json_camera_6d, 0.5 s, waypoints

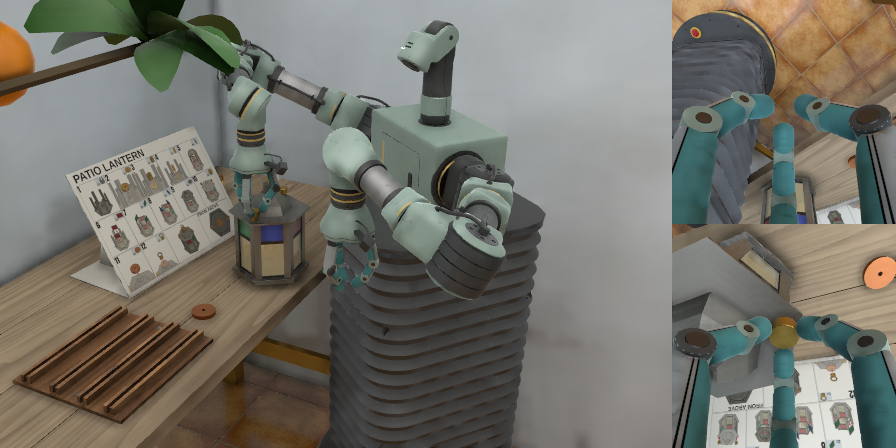R -181 -37 1610, -1 90 43, -94 13 -31, 23, tips 0 -20 147, 17 10 147, -16 9 147. L 18 99 1301, -1 90 43, -63 33 -70, 19, tips 0 18 146, 15 -9 146, -14 -9 147. Base. Camera 854, 1 -90 -43
{"right": {"position": [-0.181, -0.037, 1.610], "rotation": [0.332, 0.408, -0.850, -0.943, 0.130, -0.306], "gripper": 0.023, "thumb": [0.000, -0.020, 0.147], "index": [0.017, 0.010, 0.147], "middle": [-0.016, 0.009, 0.147]}, "left": {"position": [0.018, 0.099, 1.301], "rotation": [0.773, 0.283, -0.567, -0.634, 0.326, -0.701], "gripper": 0.019, "thumb": [0.000, 0.018, 0.146], "index": [0.015, -0.009, 0.146], "middle": [-0.014, -0.009, 0.147]}, "base": [0.000, 0.000, 0.000]}

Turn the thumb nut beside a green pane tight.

{"right": {"position": [-0.181, -0.034, 1.612], "rotation": [0.665, 0.329, -0.671, -0.747, 0.276, -0.605], "gripper": 0.004, "thumb": [0.000, -0.010, 0.142], "index": [0.005, 0.002, 0.141], "middle": [-0.004, 0.003, 0.141]}, "left": {"position": [0.018, 0.099, 1.301], "rotation": [0.773, 0.283, -0.567, -0.634, 0.326, -0.702], "gripper": 0.019, "thumb": [0.000, 0.018, 0.146], "index": [0.015, -0.009, 0.146], "middle": [-0.014, -0.008, 0.146]}, "base": [0.000, 0.000, 0.000]}
